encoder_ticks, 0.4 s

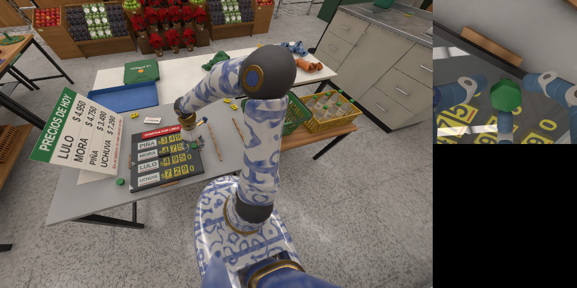R joints 22 23 47 121 -25 45 -139, 416 119 60, 0 0 -100, -100 1 0, 42, tips 0 -29 146, 25 14 146, -25 15 147. Torso joints 509. Base. Camera 7 130 670, 52 -17 -84, -30 -95 0
2293,2315,2581,3430,1768,2558,472,42,0,-29,146,25,14,146,-25,15,147,509,0,0,2048

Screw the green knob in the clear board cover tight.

2279,2309,2562,3431,1780,2554,535,24,0,-19,146,17,10,146,-19,12,146,509,0,0,2048
